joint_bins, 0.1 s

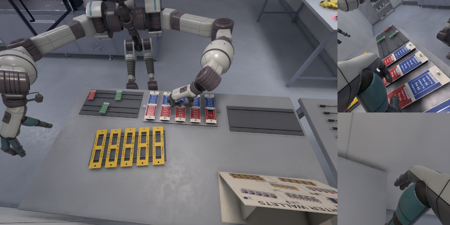R joints 131 45 -79 78 -123 87 -119, 949 -357 161, 0 0 -100, 86 -51 0, 119, tips 21 -14 152, 30 130 154, 6 130 154. L joints 133 55 -93 83 127 -80 -74, 771 300 70, 3 2 -100, 16 99 2, 23, tips 24 -28 134, 25 -88 135, 9 -55 93. Torso joints 281. Base. Camera 1284 214 761, -57 2 -82, 8 100 -3

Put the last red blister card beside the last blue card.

128 128 128 128 128 128 128 255 128 128 128 128 128 128 128 128 128 130 126 127 137 127 135 137 49 128 128 128 128 128 128 128 128 128 127 128 128 128
